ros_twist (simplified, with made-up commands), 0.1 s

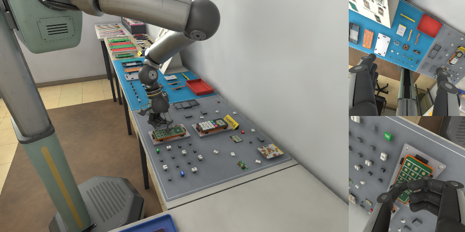R 301 -334 36, 7 -36 -93, -17 92 -36, 0, tips 0 -2 144, 23 11 108, 0 12 108, -23 11 108. L 594 54 429, 0 0 -100, 0 -100 0, 126, tips 0 76 145, 23 -74 147, 0 -74 147, -23 -74 147. Base. Camera -113 -866 557, 54 63 -56, 76 -65 0

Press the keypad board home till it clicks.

right_twist: {linear: {x: 0.047, y: -0.042, z: 0.065}, angular: {x: 0.47, y: 0.11, z: -0.01}}
right_gripper: {position: 0.000}
right_thumb: {thumb_x: 0.000, thumb_y: 0.000, thumb_z: 0.000}
right_index: {index_x: 0.000, index_y: 0.000, index_z: 0.000}
right_middle: {middle_x: 0.000, middle_y: 0.000, middle_z: 0.000}
right_ring: {ring_x: 0.000, ring_y: 0.000, ring_z: 0.000}
left_twist: {linear: {x: 0.006, y: -0.002, z: -0.003}, angular: {x: 0.00, y: 0.00, z: 0.00}}
left_gripper: {position: 0.126}
left_thumb: {thumb_x: 0.000, thumb_y: 0.000, thumb_z: 0.000}
left_index: {index_x: 0.000, index_y: 0.000, index_z: 0.000}
left_middle: {middle_x: 0.000, middle_y: 0.000, middle_z: 0.000}
left_ring: {ring_x: 0.000, ring_y: 0.000, ring_z: 0.000}
cmd_vel: {linear: {x: 0.000, y: 0.000}, angular: {z: 0.00}}
